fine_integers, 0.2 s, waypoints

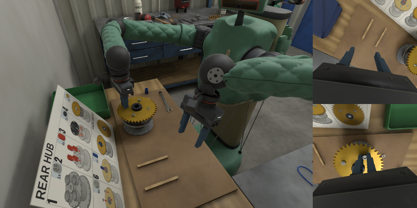R 729 82 130, 1 0 -100, 6 -100 0, 12. L 626 396 190, 30 5 -95, 16 -99 0, 60. Camera 882 673 616, -35 -69 -63, -89 47 -1
72916,8213,13044,31389,951,78,1186,62647,39565,19040,-30685,-2486,-4851,6004

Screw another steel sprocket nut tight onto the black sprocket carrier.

72833,8220,12894,30540,-7217,58,50,62648,39573,19043,-30692,-2482,-4856,6004
